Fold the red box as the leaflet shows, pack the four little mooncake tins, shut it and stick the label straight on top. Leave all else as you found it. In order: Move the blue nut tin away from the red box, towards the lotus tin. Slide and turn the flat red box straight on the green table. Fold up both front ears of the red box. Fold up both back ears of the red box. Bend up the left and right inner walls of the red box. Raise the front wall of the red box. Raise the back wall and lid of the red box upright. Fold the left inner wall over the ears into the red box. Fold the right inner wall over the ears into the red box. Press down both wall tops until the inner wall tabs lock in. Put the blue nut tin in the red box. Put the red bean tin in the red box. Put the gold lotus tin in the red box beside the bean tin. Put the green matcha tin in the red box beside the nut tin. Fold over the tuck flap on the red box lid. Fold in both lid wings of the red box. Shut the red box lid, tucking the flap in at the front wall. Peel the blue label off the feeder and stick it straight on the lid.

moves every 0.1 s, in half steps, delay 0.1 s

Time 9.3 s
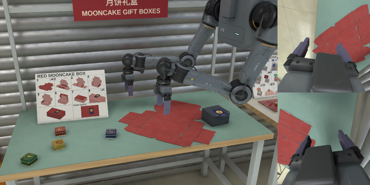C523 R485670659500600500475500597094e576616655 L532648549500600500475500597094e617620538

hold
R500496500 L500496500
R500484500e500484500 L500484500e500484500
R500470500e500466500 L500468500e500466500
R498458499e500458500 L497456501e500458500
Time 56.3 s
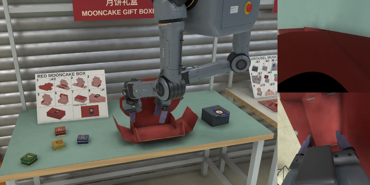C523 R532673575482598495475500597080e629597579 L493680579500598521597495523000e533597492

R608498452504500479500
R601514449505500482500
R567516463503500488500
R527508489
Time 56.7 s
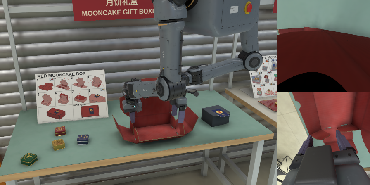C523 R555671566498600499475500597080e643594582 L493680579500598521597495523000e533597492

R503500499
hold
hold
hold
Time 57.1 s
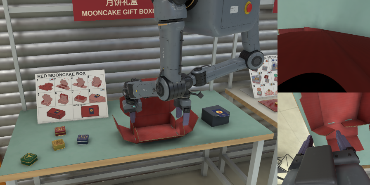C523 R558672564500600500475500597080e644594582 L493680579500598521597495523000e533597492

R499522502501500498490
R496540502
R496536502
R501524503
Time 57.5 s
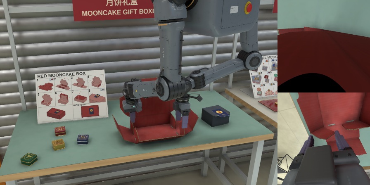C523 R558678565500600500475500597070e642594583 L493680579500598521597495523000e533597492

R498506518
R492490533
R489488543
R488496544
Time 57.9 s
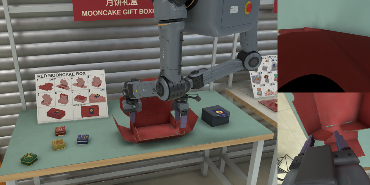C523 R556678569500600500475500597070e641595582 L493680579500598521597495523000e533597492

R486504546
R485510548
R489516543
R492520533
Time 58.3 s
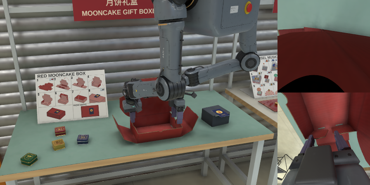C523 R553678579500600499475501597070e639595580 L493680579500598521597495523000e533597492

R499522523
R500520514
hold
R503514502
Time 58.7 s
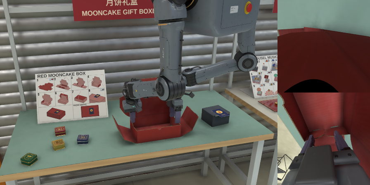C523 R552680583500600499475501597069e636596580 L493680579500598521597495523000e533597492

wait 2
L497468483503500502540
L484430466506498502540
L448432449513498506540
L415456444519498510540
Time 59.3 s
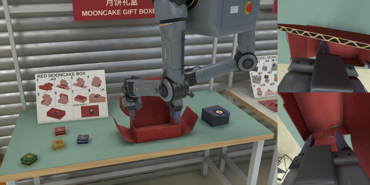C523 R551680583500600499475501597070e636596580 L492672576499597523597495524000e537596488

L399470439524496511540
L396478446525496509535
L395500467530500505500e464506519
L400524492535504501500e429508520
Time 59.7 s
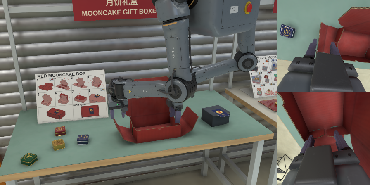C523 R551680583500600499475501597070e636596581 L471665563491592539597499525054e542596487

L443558506529508495500e426504518
L500580512522510488500e441500516
L548544517513512484500
L576492523506512487500
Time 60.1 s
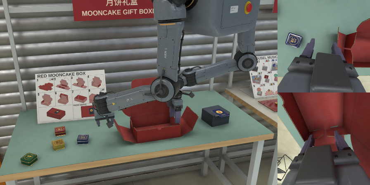C523 R551680583500600499475501597070e636595581 L459676563497581559598490519060e527596491

L583474526503510488500
L580478524502508489500
L578486523501508491500
L578498523501506491500e545498508
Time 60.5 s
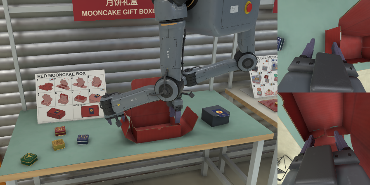C523 R551680583500600500475500597069e636595581 L475672568509578562597480511060e533596492

L567512518502504494500
L555524515
L539528509501502498500
L529526507
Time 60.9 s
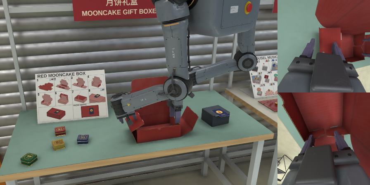C523 R551680583500600500475500597069e636596581 L490674573514577562597476508060e542596493

L533518508499500502500
L542514509497496505500
R506506499 L530520505496488514500
R504500501 L513528499493482524500e553486477
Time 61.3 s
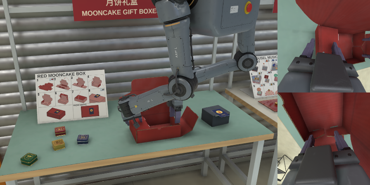C523 R551680583500600500475500597069e636595581 L497678575513577562597477509060e547595492

R504500501 L504532493491480528500e543486468
R501500498 L498528489491480528500e529488471
L496516492495486518500e517492482
hold
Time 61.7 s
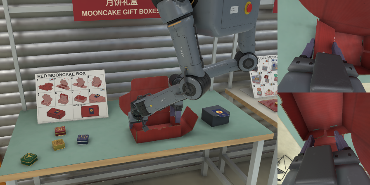C523 R552679584500600500475500597070e637596581 L499685574490581558597495523060e556592487

R500502500
hold
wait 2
R500502500500500500490 L487514494498498506464
L475526491497498512500
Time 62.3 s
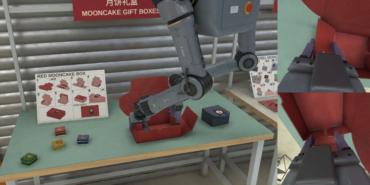C523 R552679583500600500475500597070e637596581 L499685574487581557597498525060e557592486

L477526492496498514500
L484522495497498512500
L494514498497500508500
hold
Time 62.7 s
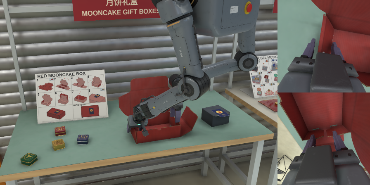C523 R552679584500600500475500597060e637595581 L495690572479580555596507527049e555593487

Re501500484
Re504500469
Re501500465
Re497500465
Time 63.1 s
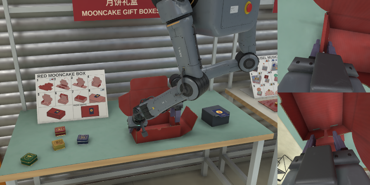C523 R552679584500600500475500597060e637595578 L494691572479580556596507526028e554593487

Re494500465 L502502501498500503495
Re491500466
Re490498465
Re485498464
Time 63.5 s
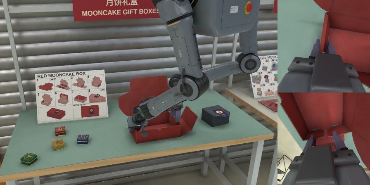C523 R552679584500600500475500597060e636595571 L494691572479580556596507526027e554593487

R508482496502506501500
R518442488504514505500
R538428496512534510500e566490531
R565452514521564519500e580482531 L502502501498498503508
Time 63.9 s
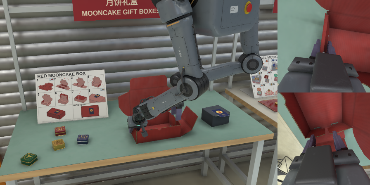C523 R553673582498600502480498598060e639595568 L494691572479580556596507526025e554593487

R584476529528584526500e583476516 L501504498
R591482536532590528500e570474488 L501508498
R588486537528590530500e565468466 L501512498
R585494539524588537500e569462461 L501514498
